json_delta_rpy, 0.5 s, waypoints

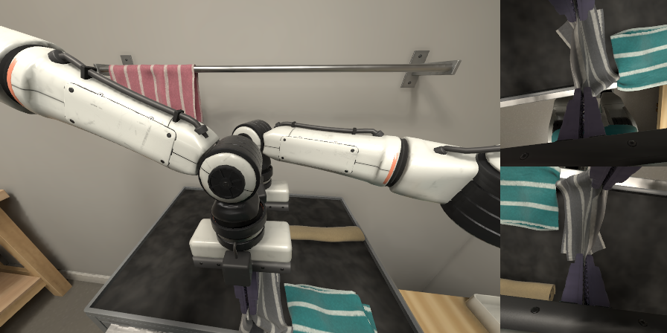R 420 72 1046, -7 -9 -99, -14 99 -7, 4. L 298 63 1055, -5 -8 -100, 15 -99 7, 3. Base. Head 15 28. Camera 158 24 1400, 85 23 -47, 26 -97 0

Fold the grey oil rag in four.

{"right": {"position": {"x": -9.1, "y": 33.3, "z": -25.5}, "rotation": {"roll": 1.0, "pitch": -0.1, "yaw": 0.3}}, "left": {"position": {"x": -9.7, "y": 33.0, "z": -25.9}, "rotation": {"roll": 1.1, "pitch": 0.3, "yaw": 0.0}, "grip": 0.03}, "base": {"forward": -0.1, "left": 0.0, "turn_left": 0.0}}
